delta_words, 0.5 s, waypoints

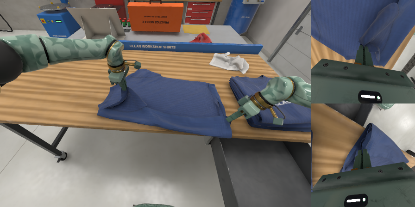R 332 461 314, -42 90 4, -72 -31 -63, 3. L -157 414 471, 1 99 12, -19 12 -97, 3. Base. Head 3 49. Camera 1332, 0 75 66, 100 0 0

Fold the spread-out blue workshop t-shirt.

R right 5 down 17 away 8 tipnear 6 cw 13 tipleft 4 close 3 L right 5 down 45 away 26 tipaway 4 close 3 B500500500
